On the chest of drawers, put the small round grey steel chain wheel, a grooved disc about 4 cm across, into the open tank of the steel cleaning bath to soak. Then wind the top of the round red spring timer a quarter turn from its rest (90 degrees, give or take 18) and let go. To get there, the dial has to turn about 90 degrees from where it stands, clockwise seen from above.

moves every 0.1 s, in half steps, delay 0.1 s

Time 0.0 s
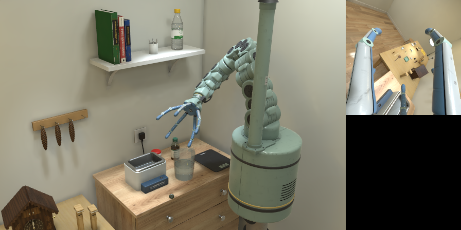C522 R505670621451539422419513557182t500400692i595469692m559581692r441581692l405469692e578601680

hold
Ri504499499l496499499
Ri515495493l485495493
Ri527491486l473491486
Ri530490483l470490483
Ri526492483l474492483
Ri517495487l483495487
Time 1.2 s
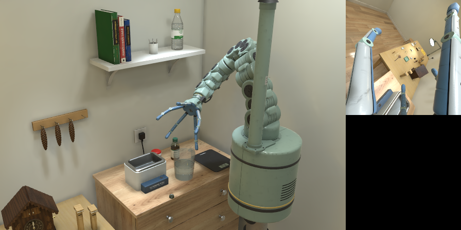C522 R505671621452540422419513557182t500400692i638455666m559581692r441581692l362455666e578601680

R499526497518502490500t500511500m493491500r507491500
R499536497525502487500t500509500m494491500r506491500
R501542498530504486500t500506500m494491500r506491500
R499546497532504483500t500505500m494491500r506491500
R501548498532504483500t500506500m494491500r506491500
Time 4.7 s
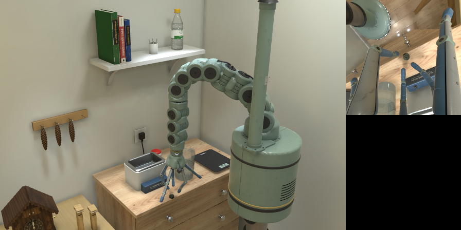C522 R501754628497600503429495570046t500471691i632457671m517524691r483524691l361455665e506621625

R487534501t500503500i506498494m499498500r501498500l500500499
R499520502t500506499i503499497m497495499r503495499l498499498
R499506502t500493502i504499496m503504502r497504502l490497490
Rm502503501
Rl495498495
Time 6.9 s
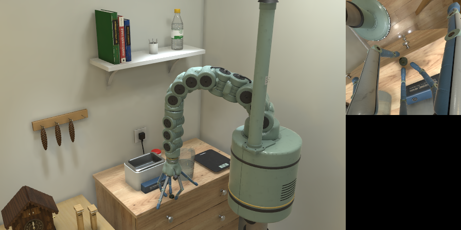C522 R499764629498600501429498570043t500473691i638455666m516522691r484522691l364456668e502632626

Rt500511500m493491500r507490500
Rt500511500m493490500r507490500
Rt500501499m499498499r501498499l494498494
R501502498t500505497i495502505m497496497r503496497l497499497
Rt500507496i491503508m496495496r504495496l502501502
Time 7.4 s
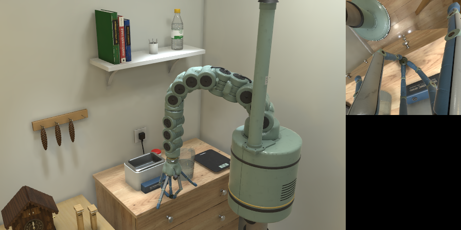C522 R499763629498600501429498570020t500484692i638455666m510513692r491513692l368457672e502632626

Rm497495498r503496498l506502505
Ri491503507r503495499l507502506
Rt500507498i491503507l507502505
Ri491503507m497495498l504501503
Ri490503506r503495498l503501502
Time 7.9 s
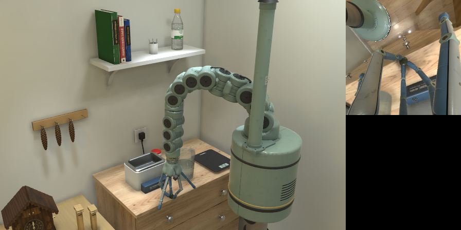C522 R499764628498600501429498570019t500484691i624460678m509513691r491512691l379461680e502632626

R500502500i490503506m496494498l504501503
Ri491503505m496494498l502501501
Ri490503505m497495498l501500501
hold
R500500500i493502503m497495498
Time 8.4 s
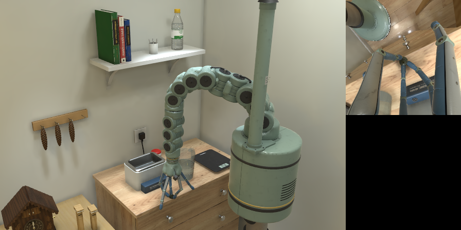C522 R499764628498600501429498570019t500484691i608465687m509513691r491512691l385463684e502632626

R500486500
R500466500
R500438500501494503500
R501416498504486505500
R505404496506480506500
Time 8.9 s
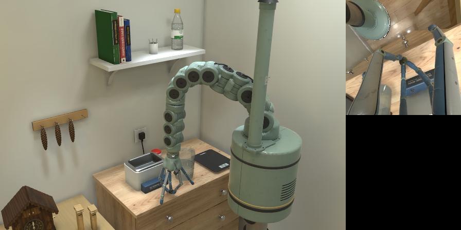C522 R499754628496600501427496568019t500484691i604466689m509513691r491512691l384462684e504625626

R500394496509476508500
R500392500510470506500
R496394507510464506500
R486406519511458505500
R470422533514452504500
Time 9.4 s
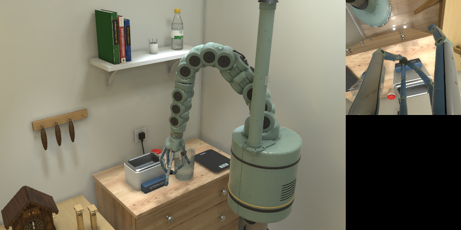C522 R498726629486599507412484545019t500484691i604466689m509513691r491512691l384462683e515599620

R456448548515446502500
R448470557513444501500
R442486565514444500500i499500501m497494498r503495498
R441496567514446500500m498494498r503495498
R437502567513446501500t500508497m498494498r502495498
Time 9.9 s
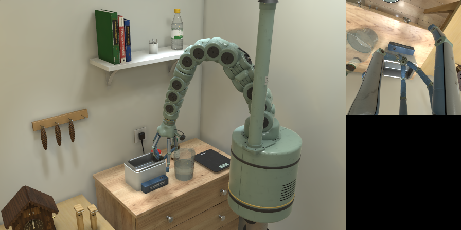C522 R484716643480597511402480494019t500484691i603466689m509513691r491512691l384462683e518590625

R440504566513444499500m498494498
R436510568511444497500m498494498
R437522567510448492500t500507497m498494498r503495498
R446536556504460486500m498494498r503495498
R463548536497476482500m498494498r503495498
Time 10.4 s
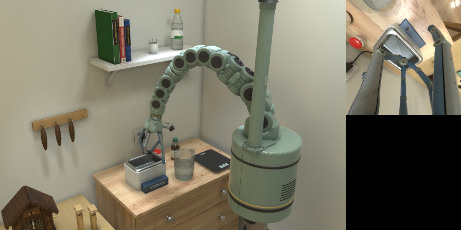C522 R468719662481598508416488447019t500484691i603467690m509513691r491513691l384462683e512598643

R477544521496488483500m498494498r503495498
R486532510499494487500m498494498r503495498
R494518501500496493500m498494498r503495498
Rm498494498r503495498
Rm498494498r503495498
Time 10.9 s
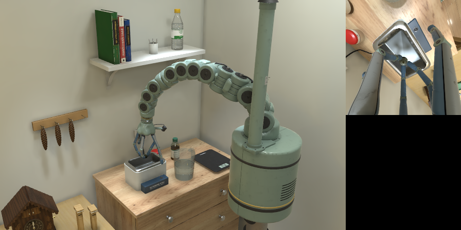C522 R464728666493600504421496439019t500484690i603467690m509513691r491513691l384462683e503612647

Rm498494498r503495498
Rm498494498r503495498
R498508499m498494498r503495498
R499518497m498494498r503495498
R498532496m498494498r503495498
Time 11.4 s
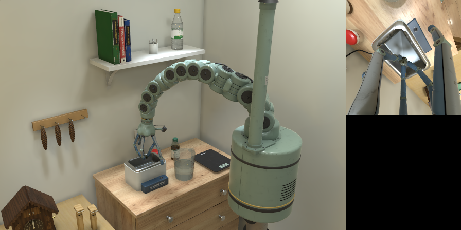C522 R464728666493600504421496439019t500484690i603467690m509513691r491513691l384462683e503612647

R496542495498502499500m498494498r503495498
R495546497m498494498r503495498
R496548500m498494498r503495498
R493544500m498494498r503495498
R491538499m498494498r503495498
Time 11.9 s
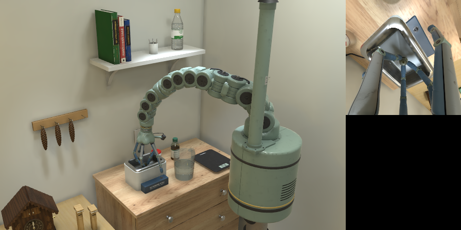C522 R464741665494600503420497440019t500484690i603467690m509513691r491513691l384462683e500622646

R493532496m498494498r503495498
R498528496m498494498r503495498
R497520498
R496514500
R496506500
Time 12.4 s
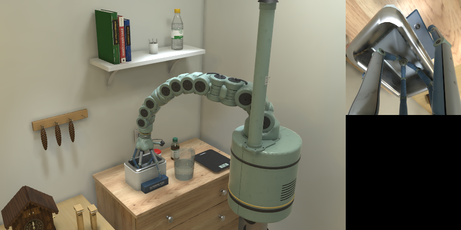C522 R462748664494600503420497440019t500484690i603467690m509513691r491513691l384462683e498630645

hold
hold
hold
Rt500506498i502499499l496499497
Rt500501499i514495492m499499499r501499499l494498496
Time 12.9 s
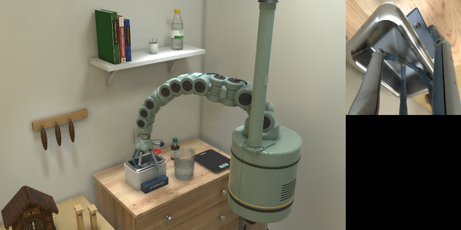C522 R462748664493600503420496440019t500484690i603467690m509513691r491512691l384462683e497631645

Rt500495500i527491483m503504500r497504500l484495488
Rt500492501i523493486m505506501r495507501l485495489
Rt500492501i519494486m505507501r495507501l491497493
Ri512496490m503504501l494498495
Rr499501500
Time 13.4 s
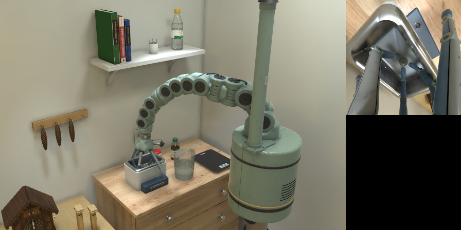C522 R461748664493600503420496440035t500477691i632457671m514519691r486519692l370458673e498631645

Rl495498495
Rl495498495
Rt500499501m501501500
R502494501
R505480503l495498495
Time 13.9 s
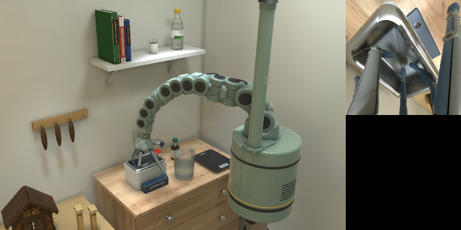C522 R462748664493600503420496440037t500476691i638455666m514520692r486520692l367457670e497631645

R508458505500498500500
R511434502t500501500m500499500l495498495
R512418503500498500500
R510406511502500504500t500501499l495498495
R513408517506500509500
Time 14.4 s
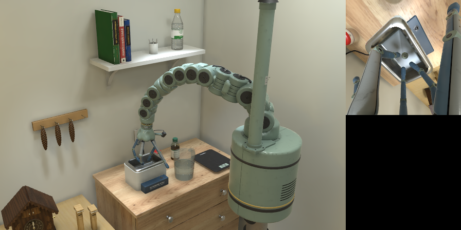C522 R463735665492600504421496439037t500475692i638455666m514520692r486520692l365456669e501617646

R511416524509500515500
R511434524508500517500
R509454520506500513500
R503470514504500509500
hold
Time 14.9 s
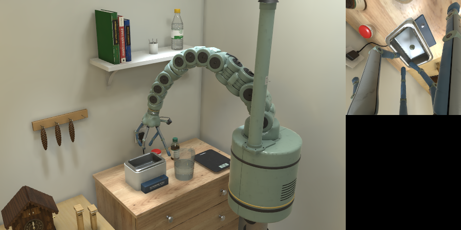C522 R465715671479597512422490438036t500476691i638455666m514520691r486520692l364456667e513598648

hold
hold
hold
hold
Rt500492502i496501503m504506502r496506502l501500500
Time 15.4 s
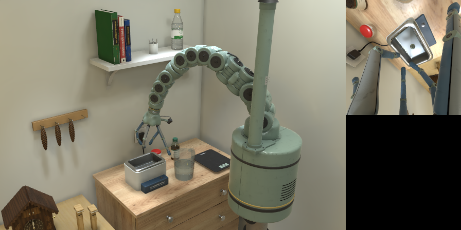C522 R466714671477597512422489438036t500476691i638455666m514520691r486520692l364456667e514597649

Rt500472507i484505513m517524506r483524506l513504511
Rt500444505i470510520m533545504r467545504l526509517
Rt500437498i464512521m537551498r463551498l527509516
Rt500459495i473509514m527537494r473537494l526509512
Rt500478495i486504506
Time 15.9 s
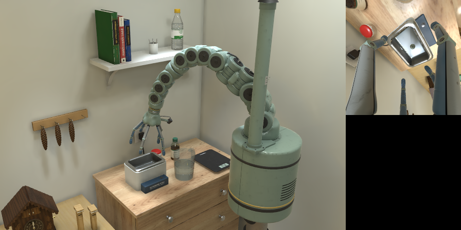C522 R466714671477597512422489438163t500411695i604466688m551570695r449570695l393465687e514597649

Rt500491497
hold
Rt500501500
Rt500506500i499500500m499499500r501499500l502501500
R501500506501506503500t500512501i493502500m496495500r504495500l508502500
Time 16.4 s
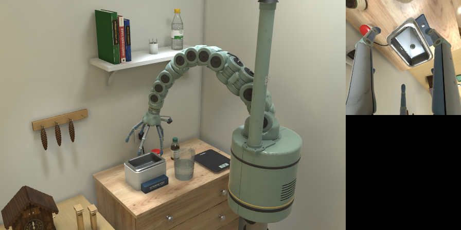C522 R466714671477597512422489438182t500399691i595469692m559581692r441581692l404469692e514597649

R503500514500516504500t500512500i489504500m494491500r507491500l511504500
R507500523497526508500t500510500i490503500m494492500r506492500l510503500
R509500527495536511500t500506499i490503499m494492499r506492499l510503499
R512500534494542513500t500505499i490503499m494492499r506492499l510503499
R512500538495546516500t500505500i490503500m494492500r506492500l511503500
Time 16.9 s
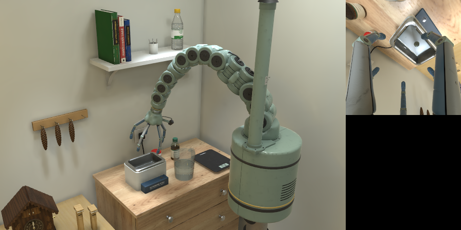C522 R467713677474595515411482457156t500415691i580474692m549568692r451568692l421474691e516597650

R513502539493548515500t500506500i489504500m493490500r507490500l512504500
R513502539489548514500t500507500i488504500m493490500r507490500l512504500
R511500542489548514500t500508500i489504500m493491500r507491500l512504500
R511500542490550512500t500509500i489504500m493490500r507490500l512504500
R512500541488550511500t500509500i488504500m493490500r507490500l512504500
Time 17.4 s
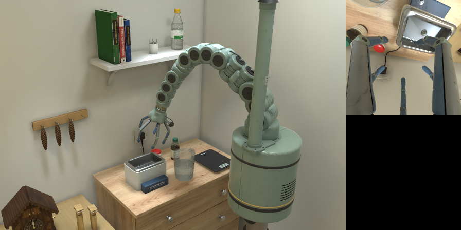C522 R470713688469593521405468501125t500426691i562480691m539554691r461553691l439480691e519597655

R510502540486548510500t500509500i489504500m493490500r507490500l510503500
R511504542486548510500t500510500i495502500m497496500r503496500l505502500
R511506542488548511500t500510500i496501500m497496500r503496500l503501500
R511508542488548511500t500510500
R511512542488548511500t500500501i496501500m497497500r503497500l504501500
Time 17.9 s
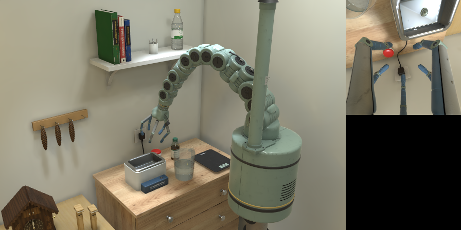C522 R473714699470592523420462547097t500442691i550484691m531543691r469543691l450484691e521599661

R511516542488548511500t500504500i490503499m494492499r506492499l510503499
R511520542488548511500t500504500i501500500m500501500r500501500l500500501
R511524542487548513500t500506499i497501500m498497500r502497500l503501500
R510530540487550513500t500502500i505498501m503504501r497504501l495498501
R509540539487550513500i503499500l497499500
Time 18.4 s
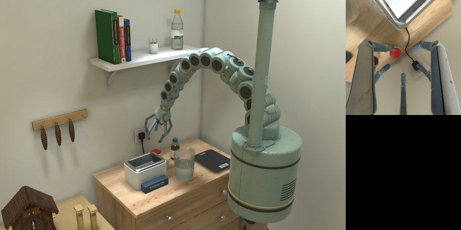C522 R476719710471592525449463578087t500448691i546485691m529539691r472539691l454485692e522605668

R508552536486548510500m502503500r498503500
R507562530486542508500
R507568523487534506500
R503560514491526504500
R502544508493518503500
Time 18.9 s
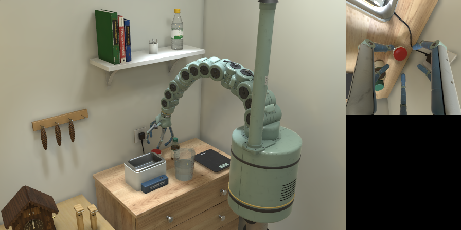C522 R478733718474594524488472595090t500449692i549484691m530541692r470541692l452484692e522619676

R500524504
R502508501501502503500
hold
hold
R494508506t500502500i498501500m499499500r501499500l502501500
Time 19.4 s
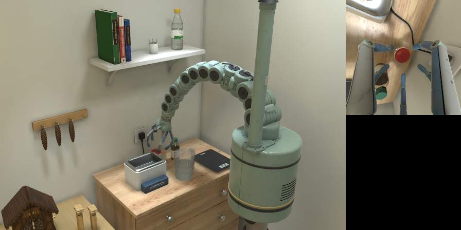C522 R479740719475594524497475597090t500449692i549484691m530542692r470541692l452484692e522625678

R494518510t500505500i495502500m497496500r503496500l505502500
R491530514t500505500
R491538514t500504500i495502500m497496500r503496500l504501500
R494540510500500500500t500504499i494502499m496495499r504495499l506502499
R497540505t500501500i498500500m499499500r501499500l501500500
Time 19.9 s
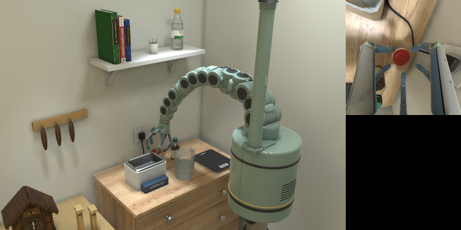C522 R476746723475594523497475597079t500454692i543486691m527537692r473537692l457486692e522632680

R500534500
R500520500
R500508500
hold
hold
